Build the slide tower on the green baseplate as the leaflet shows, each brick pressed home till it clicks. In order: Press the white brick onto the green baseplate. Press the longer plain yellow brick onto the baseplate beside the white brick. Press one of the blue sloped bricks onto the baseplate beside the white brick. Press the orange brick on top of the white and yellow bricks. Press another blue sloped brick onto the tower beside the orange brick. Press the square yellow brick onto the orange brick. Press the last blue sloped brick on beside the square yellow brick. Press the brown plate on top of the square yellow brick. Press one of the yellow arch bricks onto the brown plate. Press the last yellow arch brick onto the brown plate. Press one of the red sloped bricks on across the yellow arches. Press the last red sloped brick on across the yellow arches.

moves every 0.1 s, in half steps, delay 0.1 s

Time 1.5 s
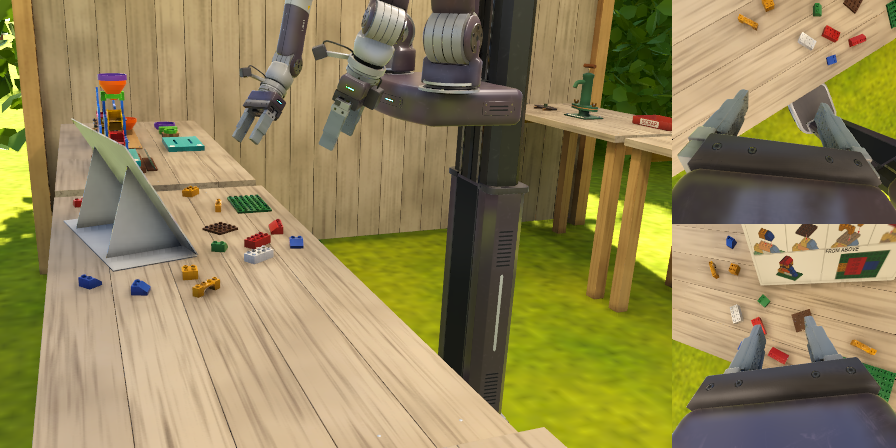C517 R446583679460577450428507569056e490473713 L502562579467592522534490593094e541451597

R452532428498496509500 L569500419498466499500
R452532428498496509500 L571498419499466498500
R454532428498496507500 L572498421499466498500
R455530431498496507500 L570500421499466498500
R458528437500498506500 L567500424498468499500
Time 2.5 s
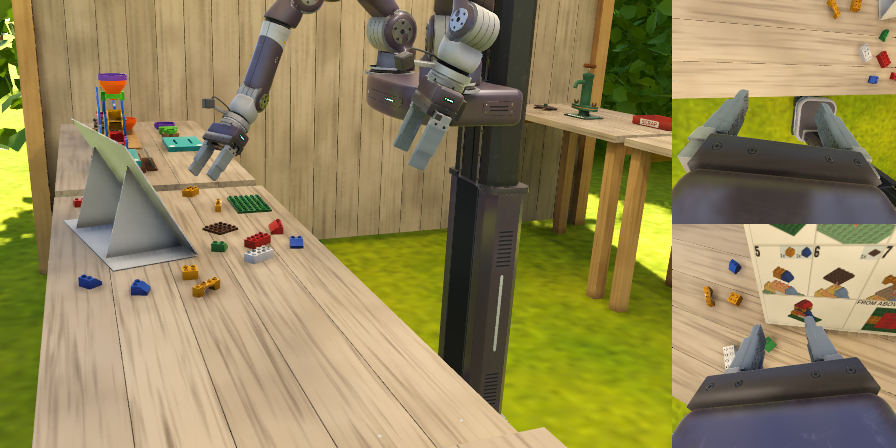C517 R425598647455572447423500564056e479496694 L533562543461592503482489598094e559455584

R501498502
hold
hold
hold
R503496503 L503496503
R502496506
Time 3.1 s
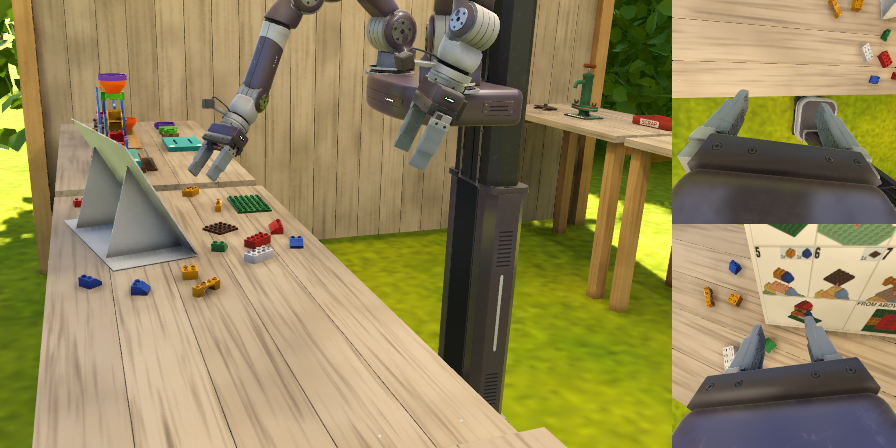C517 R425598646455571447423499564056e480496693 L533562542461592502482490598094e559455584

hold
L501498504
hold
R502500501 L501500502
R502510501e498510499 L501508502e500510500
R502524501e498526499 L501524504e500526500
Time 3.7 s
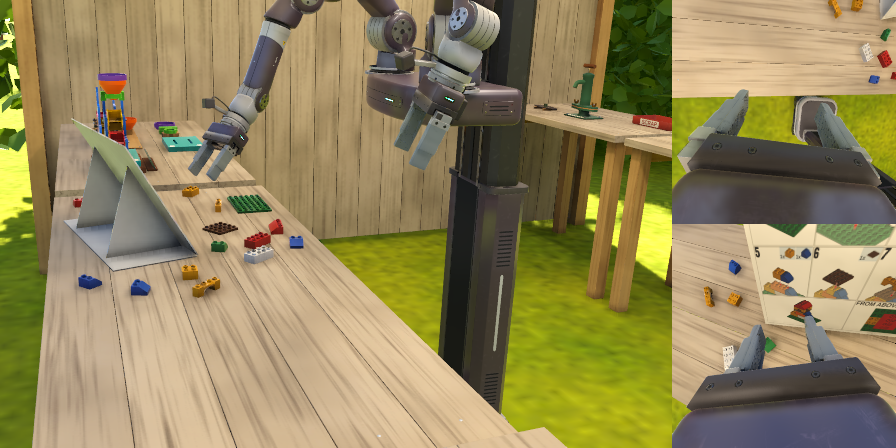C517 R425598647455571447423499564056e480496694 L533562542461592502482490598094e559455584

R501540502e498542499 L501540504e501540498
R501550502e498550499 L501550504e500548494
R501548502e498550501 L502548501e501546496
R503544503e500544500 L502542501e501544498
R503538503e500540500 L503538503e501540502
